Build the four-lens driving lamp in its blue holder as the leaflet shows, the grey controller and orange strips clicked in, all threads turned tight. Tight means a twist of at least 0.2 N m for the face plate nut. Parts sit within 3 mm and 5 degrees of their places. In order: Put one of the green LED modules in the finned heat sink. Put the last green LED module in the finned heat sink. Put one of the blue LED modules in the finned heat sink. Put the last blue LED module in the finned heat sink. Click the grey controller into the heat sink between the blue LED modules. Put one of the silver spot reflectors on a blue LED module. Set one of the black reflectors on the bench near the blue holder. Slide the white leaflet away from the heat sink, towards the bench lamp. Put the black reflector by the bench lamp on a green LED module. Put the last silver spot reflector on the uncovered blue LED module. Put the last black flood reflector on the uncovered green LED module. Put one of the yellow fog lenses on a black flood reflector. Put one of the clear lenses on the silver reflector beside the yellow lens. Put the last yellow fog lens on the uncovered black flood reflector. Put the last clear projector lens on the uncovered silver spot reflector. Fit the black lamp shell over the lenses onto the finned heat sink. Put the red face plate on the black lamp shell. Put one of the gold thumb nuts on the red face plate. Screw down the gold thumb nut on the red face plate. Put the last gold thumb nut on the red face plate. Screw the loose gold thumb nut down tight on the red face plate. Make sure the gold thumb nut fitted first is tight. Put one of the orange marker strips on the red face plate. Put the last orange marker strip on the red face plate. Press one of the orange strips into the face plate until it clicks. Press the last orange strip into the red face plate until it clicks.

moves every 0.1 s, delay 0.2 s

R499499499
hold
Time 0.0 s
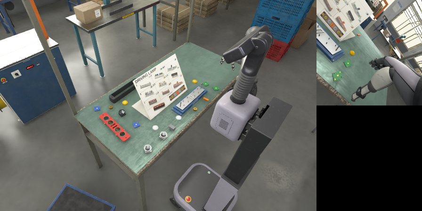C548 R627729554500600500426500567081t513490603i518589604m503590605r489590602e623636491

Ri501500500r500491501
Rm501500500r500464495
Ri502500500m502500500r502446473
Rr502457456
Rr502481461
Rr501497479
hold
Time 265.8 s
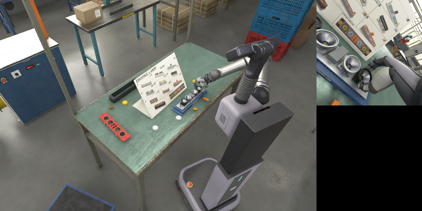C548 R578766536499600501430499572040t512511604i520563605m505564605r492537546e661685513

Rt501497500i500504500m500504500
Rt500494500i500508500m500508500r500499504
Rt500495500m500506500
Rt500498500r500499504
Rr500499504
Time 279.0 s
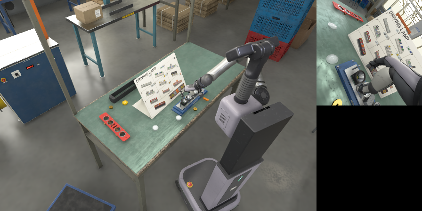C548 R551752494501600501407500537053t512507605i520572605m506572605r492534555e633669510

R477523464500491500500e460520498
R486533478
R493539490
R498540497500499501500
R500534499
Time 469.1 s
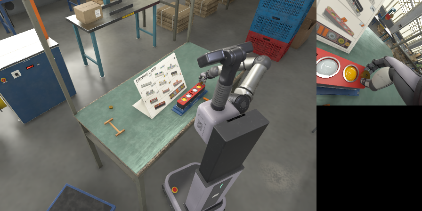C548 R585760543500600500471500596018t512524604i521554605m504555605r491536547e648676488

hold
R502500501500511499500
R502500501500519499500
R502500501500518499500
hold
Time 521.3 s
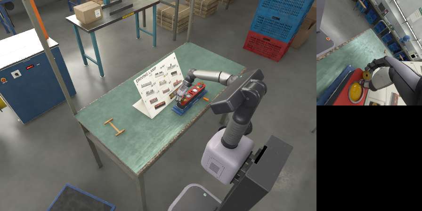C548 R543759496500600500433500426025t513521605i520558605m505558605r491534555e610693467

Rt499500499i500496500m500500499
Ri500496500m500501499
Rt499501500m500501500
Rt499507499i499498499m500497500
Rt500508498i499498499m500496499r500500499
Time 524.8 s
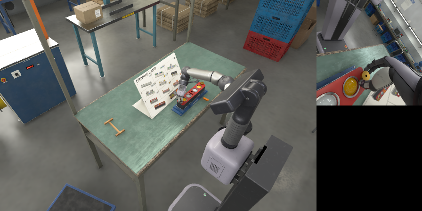C548 R543759496500600500461500408024t512519605i520555606m505556606r491534556e598696468

Rt501509498i499496498m500497498r500500499
R500500500500502500500t501514497i499493498m500495497r500500497
R500499499500511500500
R500499499500524500500t501511498
R500499499500540500500r500500498
R500500499501552500500m499494498r500500498e551499493
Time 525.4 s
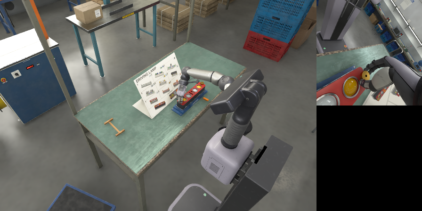C548 R542759496501600500458500409021t513520604i520553605m506554605r491534553e599696468

R500500500501559500500t501512497m499493498r500500498
R500500500501561501500t502514497i498493498r500500498
R499499500500558501500t502515496i498492497m500492497r500500498
R499499500500553501500i498491497m500491496r500501498
R499500500500547501500r500501498
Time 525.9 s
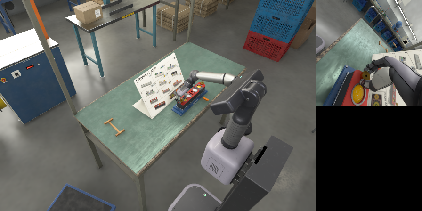C548 R542759496502600501408502461020t512521604i520553605m505555606r491534550e619695465

R500499500500543501500r500501498e518500492
R500499499501540501500
R500499500500539500500
R500500499500539500500
R500499500500541500500
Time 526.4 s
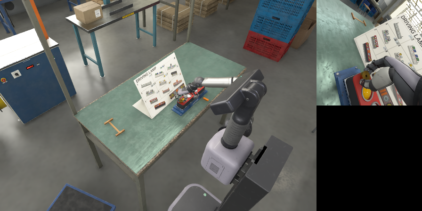C548 R542759496501600500405501530020t512521604i520553605m506554605r491535547e629694461

R500499500501545500500
R501499500501550500500
R501499500501556500500e466486510
R501499500501560500500
R501499500501562500500
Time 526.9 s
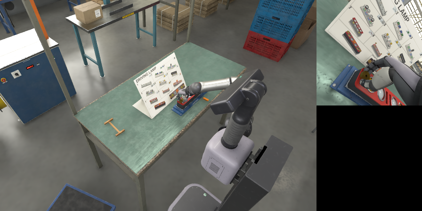C548 R542759496500600499441501581020t512521604i520553605m506554605r491535547e626690461

R501499499501561500500t501511497i499493498m499494498r500501500
R501499499501553500500t500504499i500498499m500498499r500501500
R500499498501541500500t499500500i500501500m500501500r500499500
R500499498500515500500t500499500i500503500m500503500r500499500
R500499498500488500500t501498500i500504500m500504500e511504500
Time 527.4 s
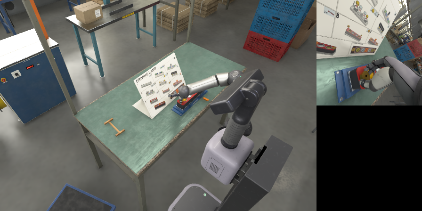C548 R542759497500600500525500597021t512520604i520553605m506554605r491536547e605683465

R500499499500462500500t501496500i500505500m500504500
R500499499500446500500t500495500i500507500m500506500r500499504
R499499498500438500500t500498500
R499499497500436500500r500499505
R499499498500439500500r500500505e548523489
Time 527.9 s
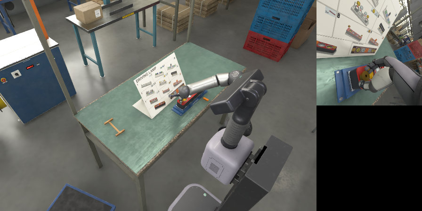C548 R543759497500600500507500600031t512516604i520559605m506560605r491535548e610684465

R499499498500442501500r500500504
R500499499500448501500
R499499499500453501500
R499499499501458501500
R499499500501460500500
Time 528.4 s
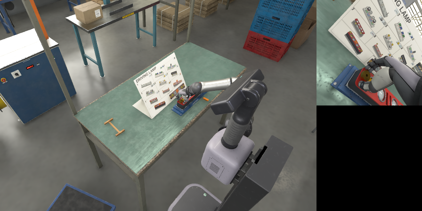C548 R542759496501600499427501568035t512516604i520563605m506563605r492534555e628692461

R500499499500460500500
R500499499500458500500
R500499498500454500500
R499499498500448501500t500504500i500496500m500496500
R499499498500442501500t500505500i500495500m500495500
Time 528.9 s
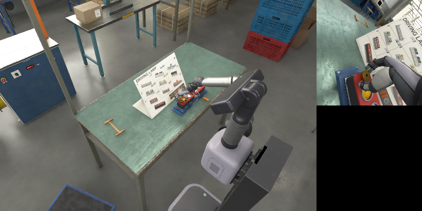C548 R543759496501600500401501513035t512516604i520563605m506563605r492534555e627694461

R498499498499439501500m500495500
R498498498499445501500t500504500i500495500m500495500
R498498498499456501500t500504500i500495500m500495500
R500498498500472501500t500499500i500495500m500495500
R500499498i499495500
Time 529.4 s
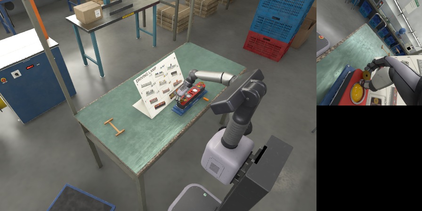C548 R543759496501600500423501436025t513520604i520557605m506557605r492534555e611694467

Rt499505499i499499500m500498499e498504501
Rt500513497i499497499m499497498r500500498
Rt501519495i499495498m499495497
Rm499494497r500500498
R500499499500502500500i499493498m500492498r500500498
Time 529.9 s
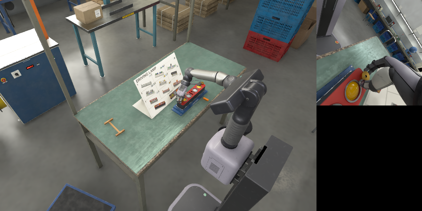C548 R542759496500600500441500420021t513520604i520554606m505554605r492534555e605696468

R500499499500512500500r500500498
R500499499500525500500r500500498
R500499499501542499500m500493497r500500498
R500500499501554499500
R500500500501559500500r500500498
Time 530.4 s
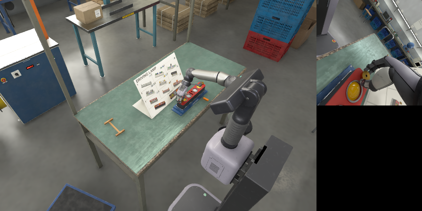C548 R542759496500600500431500427020t513521604i520553605m505554606r492534551e608695467

R500500500500558501500
R500500500500553501500m500492497r500501498e530499488
R500500500500548501500
R500499500501543501500e514498493
R500499499501540500500
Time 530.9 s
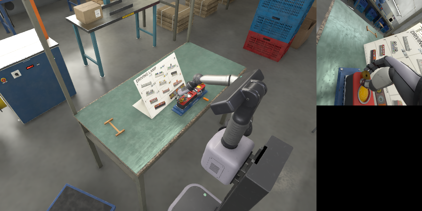C548 R542759496501600500400501500020t512522604i520554605m505555605r492534549e626693462

R500500499500540500500t502515496i499492497r500501499
R500500500500542500500
R500499500500547500500e488492504
R500499500501552500500
R501499500501558500500
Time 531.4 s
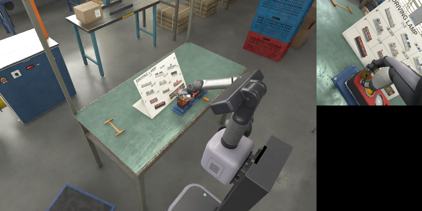C548 R542759496500600499419501558020t513522604i521554605m506555605r491536547e628691460

R501499500501562500500
R501499500501564500500
R501499500501564500500t501511497i498494498m499494497
R501499500501556500500t500504499i499498499m500498499
R500499499501542499500t499500500i500501500m500501500e462499503
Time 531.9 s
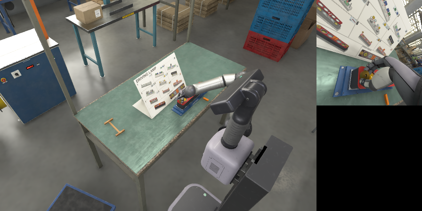C548 R543760496500600499490501599020t514522604i521554605m506554605r491536547e614684464

R500499499500515500500t500499500i501503501m500503501
R500499499500488500500t500498499i501504500m500504500
R500499499500463500500t501497500i500505500m500505500
R500499498500447500500t500496500i500506500m500506500r500499504
R499499498500439500500i499505500r500498505
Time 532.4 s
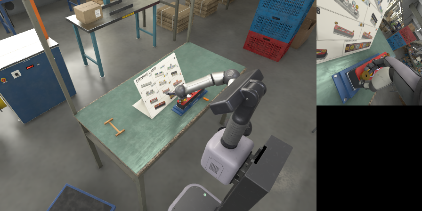C548 R543760497500600500536500593025t513519604i521556605m505557605r491536547e602682465

R499499497500436500500t499499500r500498506
R499499498500438501500i499501500r500499504e548523490
R499500498500442501500r500500503
R499500499500448501500r500500502
R499499499500453500500
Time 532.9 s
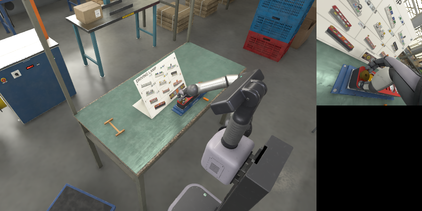C548 R543760496501600499454501589035t513515604i520563605m505563605r492534553e622687462

R499498499501458501500e508509498
R500498499501461501500
R500499499500461500500
R500499499500459500500
R499499499500454500500
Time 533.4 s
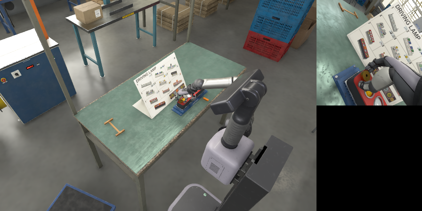C548 R543760496500600500408500538034t513516604i520563605m505563605r492534555e629692460

R499499498500449501500t500504500i500496500m500495500
R499499498500443501500t500505500
R499499498499440501500i500495500m500495500
R498499498499445501500t500504500i500496500m500499500
R499499498499456501500t500504500i500496500
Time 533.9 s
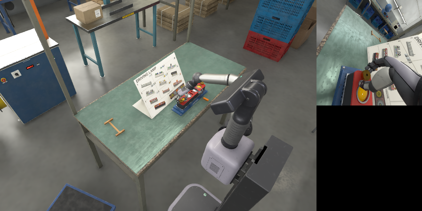C548 R543760496501600500405501470029t513518604i520560605m505559606r492534555e621694464

R500499498500472501500i500495500
Rt500499500i500495500
Rt500502500i500499500m500498500
Rt500509498i499497499m500495499r500500499
Rt501516496i499495498m500493497r500500497
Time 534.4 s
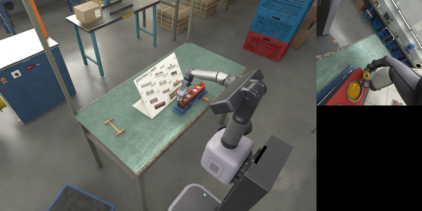C548 R543760496500600500437499422023t513521605i520555606m505558606r492534555e606694467

R499499499500502499500t501517495i499494498m500493497
R499499499500512499500i499493498m499492497
R498498498500526500500r500500498e526501496
R499498499501543500500r500500498
R499499499501555500500i499493498m500493498r500500498
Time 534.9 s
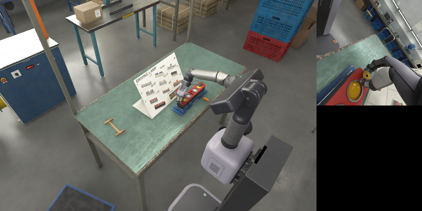C548 R543760496501600500435500424020t513523604i520554605m505556605r492534552e606694467

R500499499501559500500
R499499499501557501500t500515496r500500498
R499499500500552501500e527498489
R499499500500546501500
R499499500500541501500m500492497r500501499
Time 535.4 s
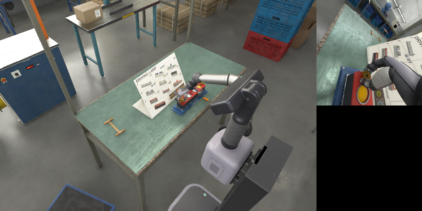C548 R543760496501600500401502488019t513523604i520554605m505556605r492534550e624693463

R500499500500538501500
R500499500500537500500
R500499500500538500500t501510497i499495498m500494498r500501499
R500499500500544500500t501512497i499494499m500493498
R500499501501550500500t501513496i499493498m500492497r500501499e479490506
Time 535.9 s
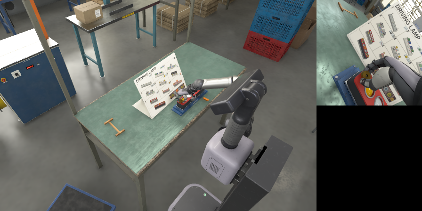C548 R542760496500600500413500548020t513523604i520554605m505557605r492535548e628690460

R501499501501558500500t501512497m499493498r500501499
R501499501501563500500t501513496m499492497
R501499501501566500500t501515496i498492498m499492497
R501499500501565500500t500512497i498494498m500494498
R501499500501557500500t500504499i500498500m500499500
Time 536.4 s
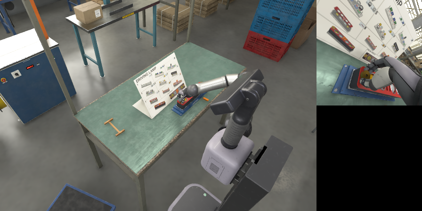C548 R542760496501600499469501595020t513523604i521554605m505556605r492536547e618683463

R501499499501543500500t499500500i501501500m500502500e463498502
R501499499500516500500t500499500i500503500m500503500
R501499499500489500500t500498500i500504500m500505500
R500499499500463500500t501497499i500505500m500505500
R500499498500447500500t500496499i500506500m500504500r500499504e549508497
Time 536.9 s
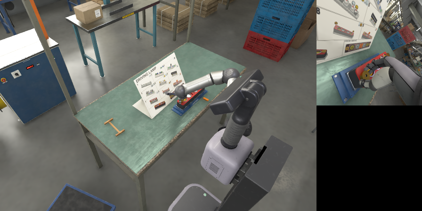C548 R543760496500600500542500591023t513520605i521555605m505557605r492536547e599680464

R499499498499438500500t500496500r500497505
R499499497500436500500t499498500i499503500r500498506
R499499498500438500500r500499505
R499499497500442501500e537518491
R499499499500449501500t500501500r500500502
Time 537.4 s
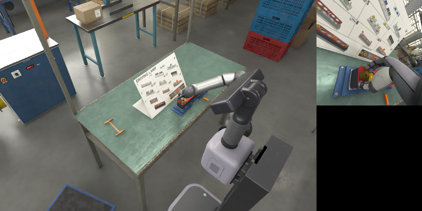C548 R543760496501600499471501596034t513515604i521562605m505562605r492534551e617683463

R499499499500456501500
R499499500501462500500r500500501e507509499
R499499499501464500500
R500499499500464500500
R500499499500461500500
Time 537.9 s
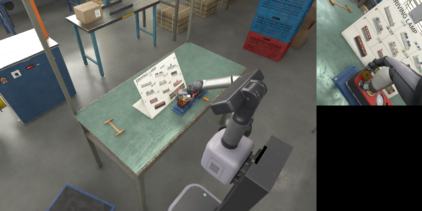C548 R542760496501600499414501550034t513516604i520563605m505562605r492534555e627688460

R500499499500456500500
R499499499500451501500t500504500i500496500m500496500
R499499498499445501500i500495500m500495500
R499499498499441501500t500504500i500495500m500495500
R499498498499446501500t500504500i500495500m500495500
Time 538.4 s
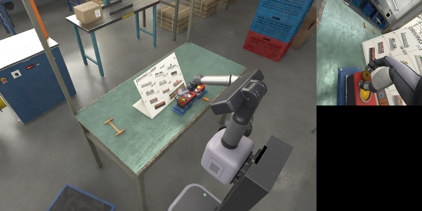C548 R543760496502600500400502493032t513517604i520562605m505562605r492534556e624693462

R499498498500456501500i500495500m500501500
R499499498500472501500t500501500i500494500
R500499498t500499500i500494500m500502500
Rt500504499i500498499m500496499
Rt500512497i499497498m500493498r500500498
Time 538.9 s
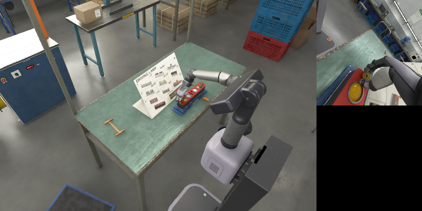C548 R543760496500600500430500429023t513521605i520555606m505558605r492534556e608694467

Rt501518495i499494497m500491497
Rt500513497i499495498m500495498
Rt500503500i500498500m500499500r500500501
Rt500497500i500501500m500502500
Rt500496500i500502500m500503500
Rt500496500i500504500m500504500r500500501
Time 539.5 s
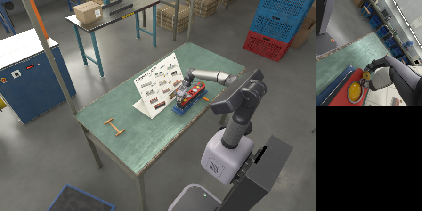C548 R543760496500600500432500426021t513521604i520554605m505556605r492534554e607694467

Rt500495500i500505500m500505500
Rt500498500i500507500
hold
Rt499500500
hold
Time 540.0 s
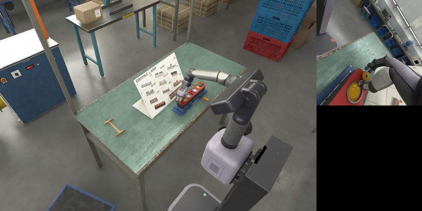C548 R543760496500600500432500426033t513516604i520561605m505562605r492534556e607694467

hold
hold
Re503505500
hold
hold
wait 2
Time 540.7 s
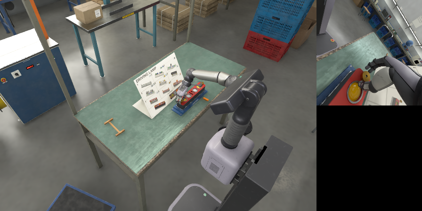C548 R543760496500600500432500426034t513516604i520563605m505562605r492534556e608695467

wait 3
Rt500505500i500495500m500496500
R499499499
Rt500505500i500495500m500496500
Rt500504500i500495500m500496500
Rt500499500i500495500m500496500
Rt500499500i500495500m500496500
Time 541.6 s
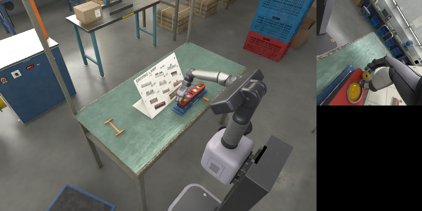C548 R543760496500600500432500426026t513520604i520558605m505558605r492534556e608695467

Ri500495500m500501500
Rt500504499i499499500m500499500
Rt501511498i499498499m500497499r500500498
R500499500500502500500i499497499
R500499499500512500500r500500497
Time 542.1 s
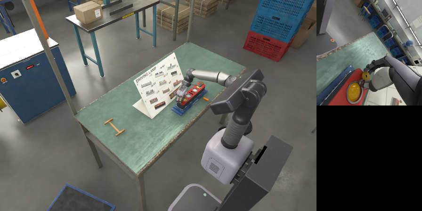C548 R542760496500600500432500426022t513520604i520553606m505556605r492534556e608695467

R499499499500524500500t500510497i499495498m500496498
R500499499501540500500r500500498e537500492
R500500500501551500500t501512497i499494498m500494498r500500498
R499499500501556500500t501511498r500500498
R499499500500554501500t502511498r500500498
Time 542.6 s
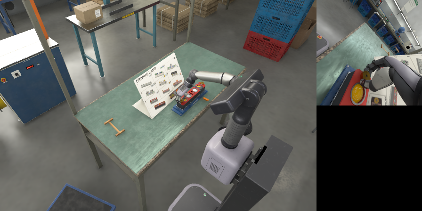C548 R543760496501600500413501451020t512522604i520554605m505556605r492534552e614695466

R499499500500549501500t502513497i499492498m499492498r500500498e526499489
R499499500500544501500t502514496r500501498
R499499500500540501500t502515496i498491497m500491497r500501498
R499499500500538501500m500492497e505497497
R500499500500538500500t501510498i499493498m500494498r500501499
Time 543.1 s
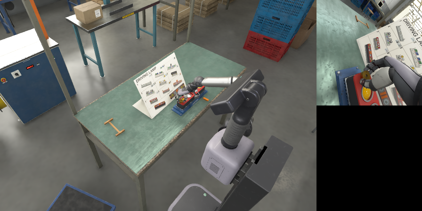C548 R542760496501600500403501524019t512522604i521553605m505555605r492534549e628694461

R500499500500540500500r500501499
R500499500501544500500t502511497
R500499500501550500500t502513496i498493498m500493497r500501499
R500499500501556500500t502512497m500494498e468486510
R500499500501560500500t502513497i498492498m500493497
